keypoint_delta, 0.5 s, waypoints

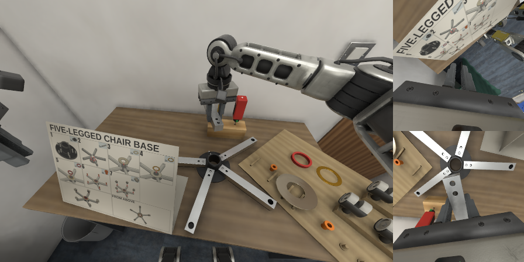R 64 304 362, 0 100 -1, -98 0 -18, 30. L -360 228 149, 1 100 0, 46 0 -89, 14. Base. Head 0 46. Camera 528, 0 72 69, 100 0 0

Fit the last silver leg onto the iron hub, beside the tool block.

R488649515472501498529501506 L500500500 B500500500
